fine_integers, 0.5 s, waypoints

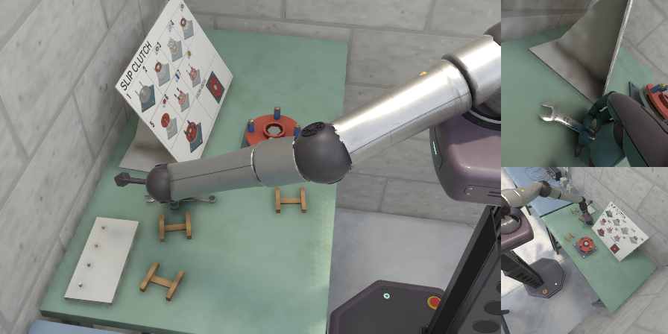R 674 5 858, 3 -5 -100, 4 -100 5, 1, tips 18 35 106, 18 59 109, 6 44 65, -10 43 57, -22 41 52. Base. Camera 360 815 1875, 12 -68 -73, -99 -17 0
67398,502,85791,30879,686,389,144,1750,3540,10557,1821,5948,10898,633,4420,6456,-1000,4265,5691,-2210,4117,5173,0,0,0

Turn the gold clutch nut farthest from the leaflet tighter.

67398,508,85846,30816,900,377,742,1751,3184,10608,1775,6392,10888,633,4369,7015,-999,4263,6050,-2212,4066,5480,-3,33,0
